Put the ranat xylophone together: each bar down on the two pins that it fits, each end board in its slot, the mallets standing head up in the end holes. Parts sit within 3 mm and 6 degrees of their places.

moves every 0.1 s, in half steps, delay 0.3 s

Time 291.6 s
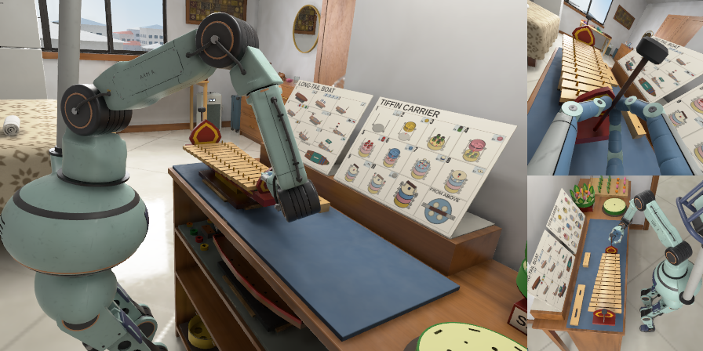C520 R513583489491513599600502509005t500486646i508504644m492505644e479502450

R501504498498500499500
R501508498499500497500
R501510498501500496500
R501510498498500496500
R501510498
R501508498
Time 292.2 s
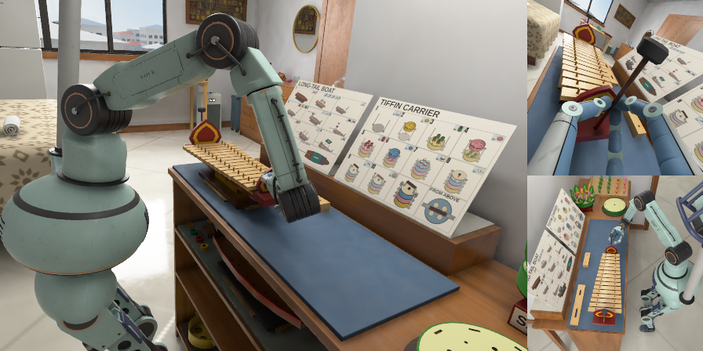C520 R514584489491513599600501509005t500486646i508504644m492504644e480503450

R500506500
R500502500
hold
hold
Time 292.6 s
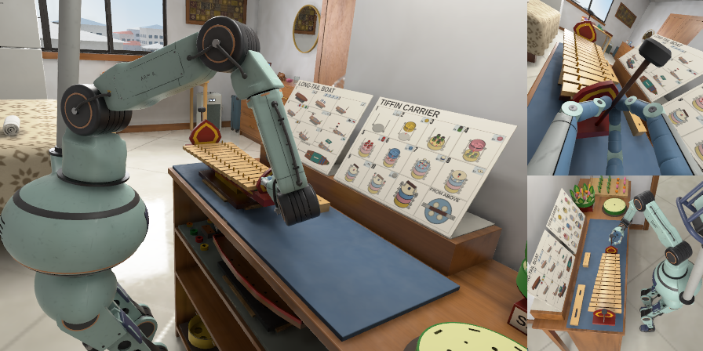C520 R514586488491515599600499509005t500486646i508504644m492504644e480504450

R502500501
R503500502499500502500
hold
hold
hold
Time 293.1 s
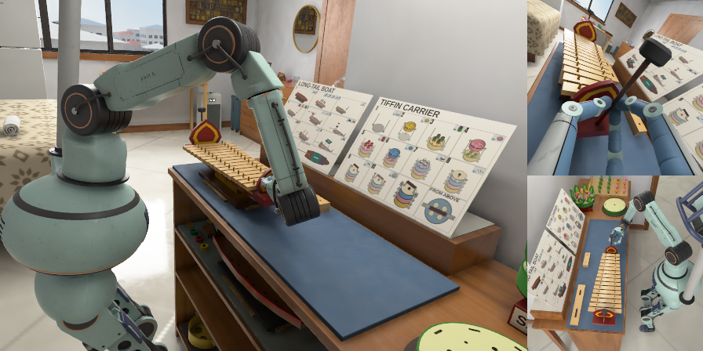C520 R514586488491515599600500509005t500486646i508504644m492504644e480504450

Rt500505498i500498500m500498500
Rt500501500i499500500m501500500
Rt500498500i502501500m498501500
Rt500496500i504502500m496502500
Rt500490499i511505500m489506500
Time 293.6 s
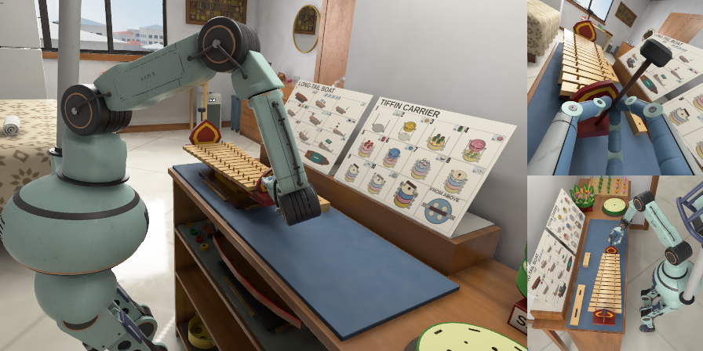C520 R514586489491515598600500509006t500485646i508505645m492505645e480504450

Rt500490499i512506501m489506501
Rt500494500i509505502m491505502
Rt500499501i505503502
hold
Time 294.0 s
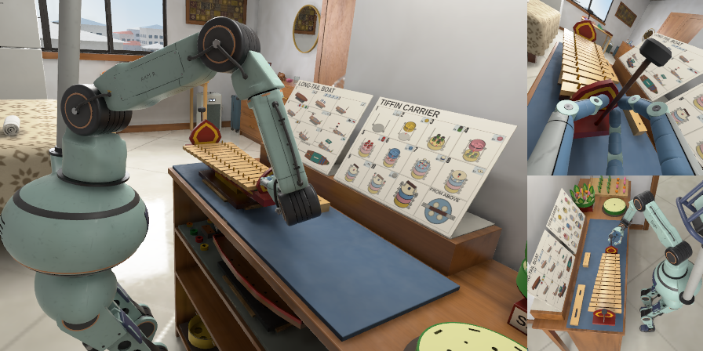C520 R514586489491515598600500509024t500477646i516509645m484509645e480504450

hold
Rm499501500
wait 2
Rt500506500i496498500m504498500
R500500500501500498500
R498500499i496498500
R498500499501500498500t500503499i497498499m503498499
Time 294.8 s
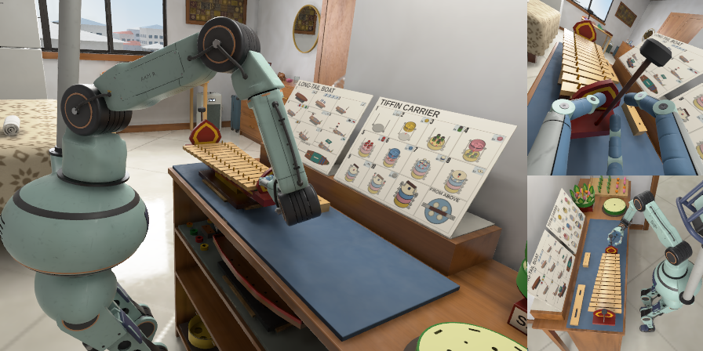C520 R514586489491515598600500509032t500476647i520512647m479512646e480504450

Rt500506498i493496497m507496497
Rt500499500i500499500m501499500
Rt500498501
Rt500497501
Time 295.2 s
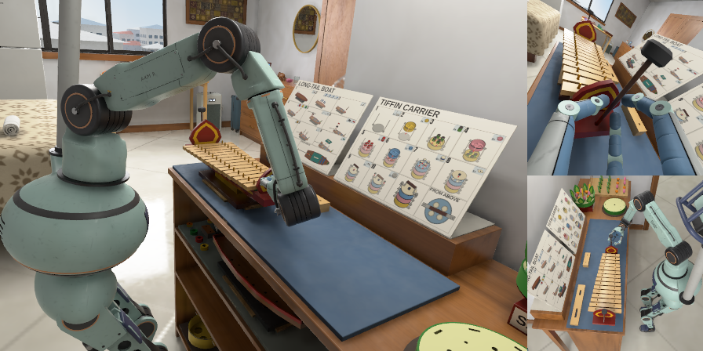C520 R514586488491514599600499509021t500482646i516509646m484510646e480504450

Ri501501501
Rt500504500i497499501m503499501
Rt500504498i496498498m503498498
Rt500503500i497499500m503499500
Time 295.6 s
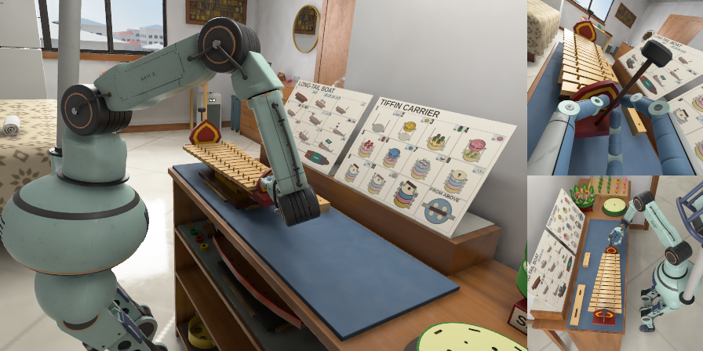C520 R514586488491514599600499509020t500482647i516509646m485509646e480504450

Rt500503499i496498498m504498498
Rt500505498i494496497m506497497
Ri494496497
Rm504497498
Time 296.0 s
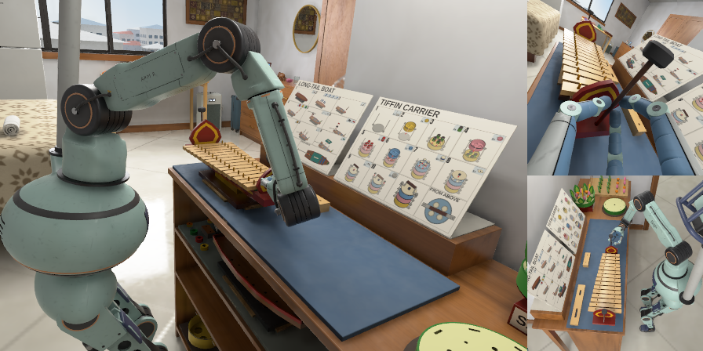C520 R514586488491514599600499509014t500485646i513508646m487508646e480504450

Rm501498500
hold
Ri499497499
hold
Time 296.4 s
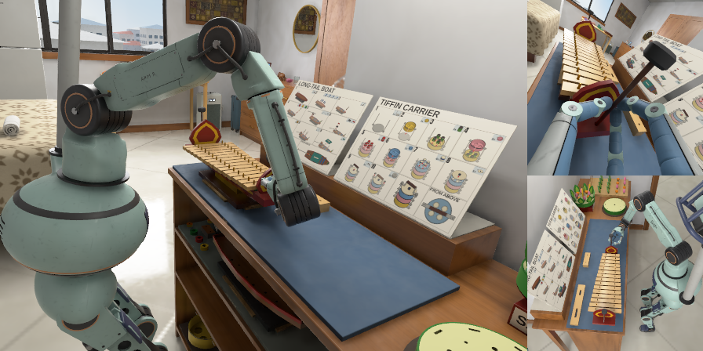C520 R514586488491514599600499509007t500487645i508506644m492506644e480504450

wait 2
R500500500499500497500
hold
R500500500499500497500
R499500502498500496500
Rt500504498i499496499m500497499
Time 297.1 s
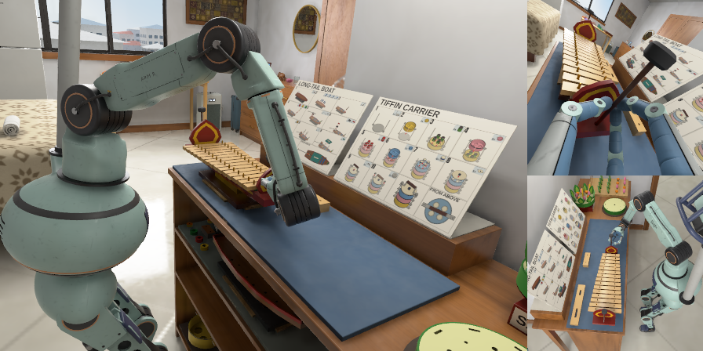C520 R514586488491515599600498509007t500487645i508506645m492506644e480503450

R497500501498500499500
R498500499498500499500
R500500500
hold
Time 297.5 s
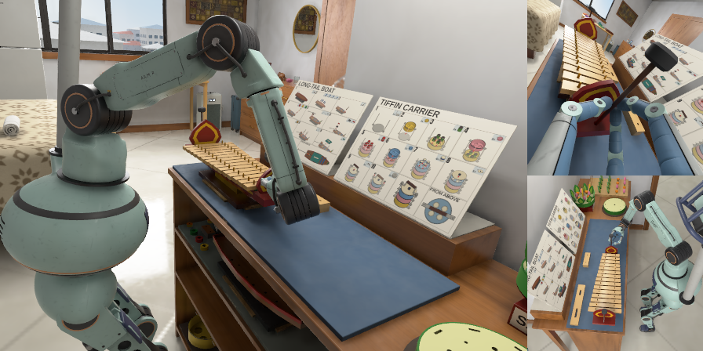C520 R514586489492516598600496509006t500487645i509506645m492505644e479503450

hold
R500500500498500499500
hold
R499500502498500499500
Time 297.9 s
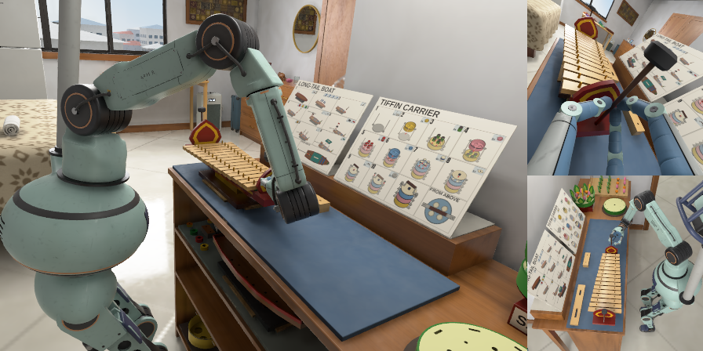C520 R514586489492517598599496509006t500486645i509506645m492505644e479502450

R501500503t500505498i500496499m499498500
hold
hold
hold
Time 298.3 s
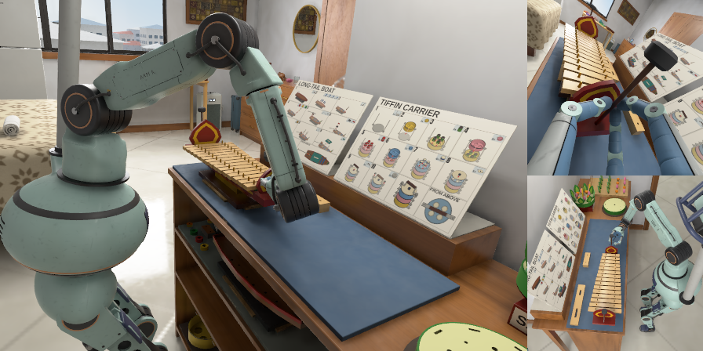C520 R513586489492518598599495509006t500486645i509506645m492505644e479502450

R501500498
hold
hold
hold
hold
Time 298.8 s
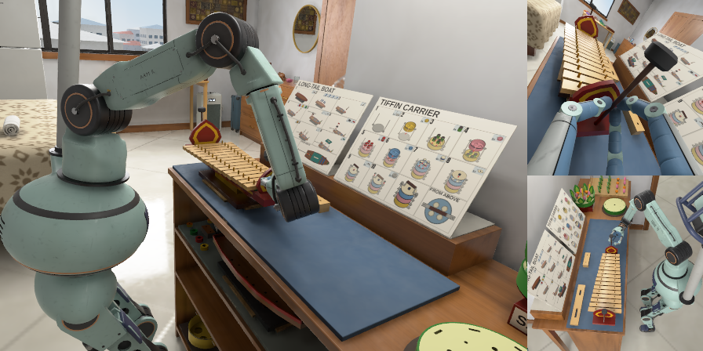C520 R514586489492518598599495509007t500486646i509506645m492505644e479502450

Rt500503499i500498500m499499500
Rt500499500i499500500m501500500
Rt500498500i502501500m498501500
Rt500496500i504502500m496502500
Rt500491500i510505500m491505501
Ri510505501m490505502
Rm492505502
Rt500498501m495503502
